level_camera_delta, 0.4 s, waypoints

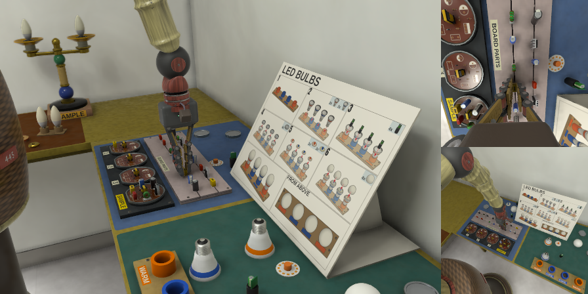R -124 470 999, 0 100 0, 93 0 36, 9. Base. Camera 1286, -2 39 92, 100 6 0

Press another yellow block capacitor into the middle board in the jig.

R500496500500500500491 B500500500
